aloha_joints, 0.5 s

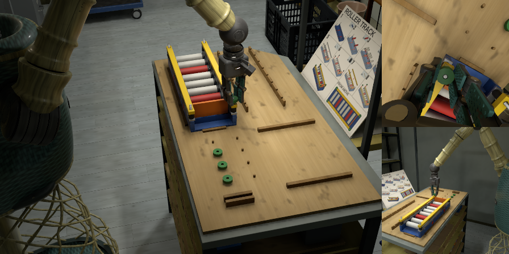R joints 149 -8 -3 111 13 -39 85, 691 -193 120, 0 0 -100, -100 5 0, 25. Torso joints 629. Base. Camera 12 -1339 989, 33 73 -60, 89 -45 -5
[2.607, -0.136, -0.046, 1.940, 0.222, -0.680, 1.475, 0.22, 0.629, 0.000, 0.000, 0.000]

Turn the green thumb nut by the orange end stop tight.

[2.601, -0.213, -0.099, 1.943, 0.356, -0.692, 1.703, 0.31, 0.629, 0.000, 0.000, 0.000]
